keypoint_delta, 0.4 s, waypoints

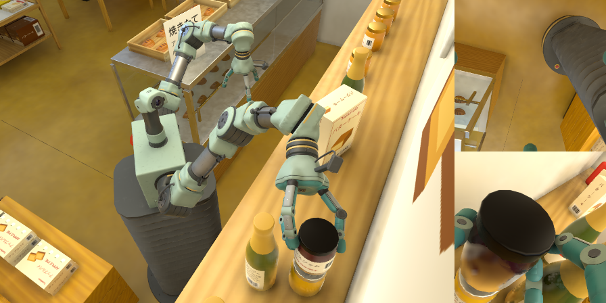R 98 527 258, -11 33 -94, -99 1 12, 51, tips 0 -63 149, 13 13 147, -14 13 147. L 21 854 1114, 0 100 0, 25 0 -97, 142, tips 0 82 147, 71 -41 147, -71 -41 147. Camera 2179, -4 75 66, 100 5 0

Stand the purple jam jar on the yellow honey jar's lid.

R503527502484497500513493496t500528499i496483495m505484494 L500500501500500499500500499
